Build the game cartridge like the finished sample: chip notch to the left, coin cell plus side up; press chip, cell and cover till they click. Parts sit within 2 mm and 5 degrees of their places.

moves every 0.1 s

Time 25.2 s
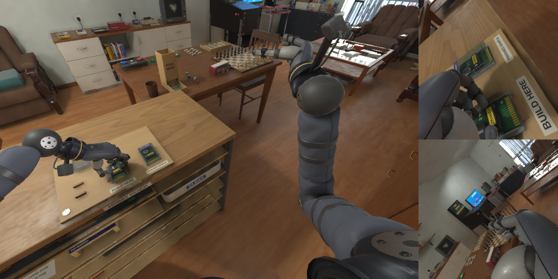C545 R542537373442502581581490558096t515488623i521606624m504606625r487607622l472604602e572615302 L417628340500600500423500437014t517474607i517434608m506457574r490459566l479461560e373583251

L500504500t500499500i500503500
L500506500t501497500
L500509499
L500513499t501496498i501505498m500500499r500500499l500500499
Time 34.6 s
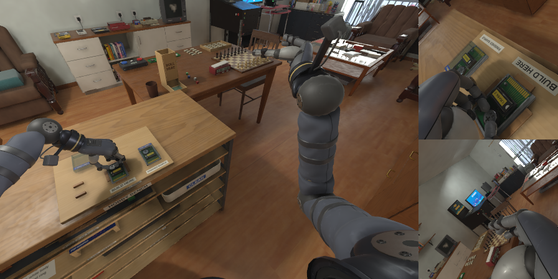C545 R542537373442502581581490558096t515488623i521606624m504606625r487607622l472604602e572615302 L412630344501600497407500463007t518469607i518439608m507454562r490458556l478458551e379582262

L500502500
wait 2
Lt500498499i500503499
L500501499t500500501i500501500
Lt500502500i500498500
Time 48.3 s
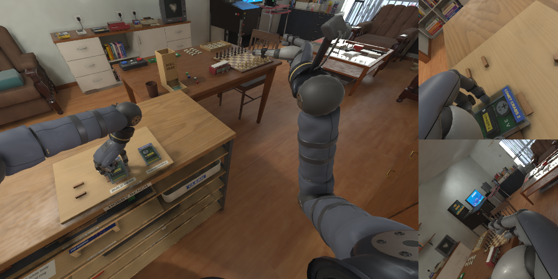C545 R542537373442502581581490558096t515488623i521606624m504606625r487607622l472604602e573615302 L416626341500600501580500560033t515485624i515417625m506455563r490458556l478458551e401558288

L501501498e501495501
hold
hold
L500501499
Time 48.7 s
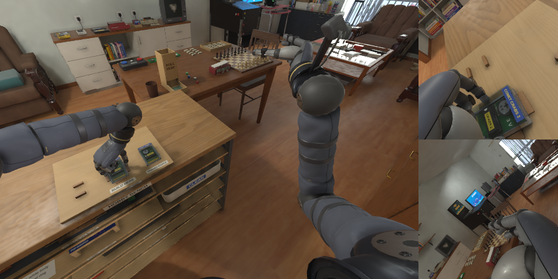C545 R542537373442502581581490558096t515488623i521606624m504606625r487607622l472604602e572615302 L417625341500600501580500560033t515485624i515417625m506455563r490458556l478458551e401556289

hold
Lt500486498i501513499r500499500
Lt500495500i501504500
L500500500t500501500i500499500r500501500e501496501
Lt500502500i500498500r500501500e503494501
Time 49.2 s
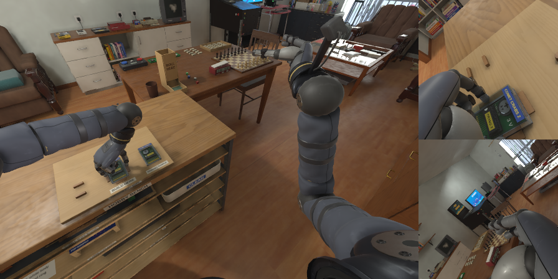C545 R542537373442502581581490558096t515488623i521606624m504606625r487607622l472604602e573615302 L417626340500600501580500560036t515486624i515416625m506455563r490458556l478458551e402556289

Lt500503500i500497500
Lt500503500
Lt500503500m500500501
Lt500503500i500501500m500501505r500502503l500500503
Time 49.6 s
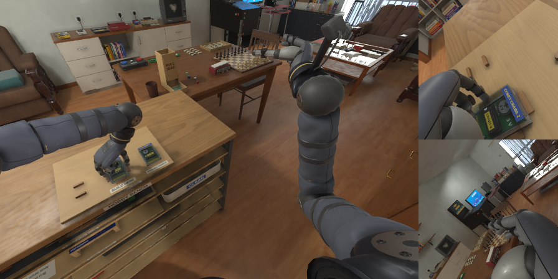C545 R542537373442502581581490558096t515488623i521606624m504606625r487607622l472604602e572615302 L417626340500600501580500560040t515489624i515413625m506455563r490458556l478458551e402554289

Lm500502507r500501506l501502505
L500495500t500502500m500501507l501503506
L500490500m500500506r500500503l500501503e500492500
L501488500r500500502l500500502e501488500
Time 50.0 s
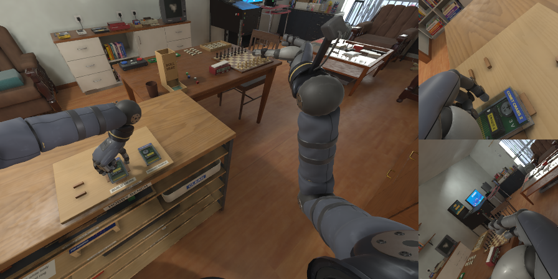C545 R542537373442502581581490558096t515488623i521606624m504606625r487607622l472604602e573615302 L417623340500600501580500560041t515492624i515414625m506457572r490460562l478460557e402553289

L502488501r500500502l500500502e504487502
L508491506m500500501r500500502l501501502e511488505
L513495511r500500502e518493509
L515498513m500500501r500500502e519502510
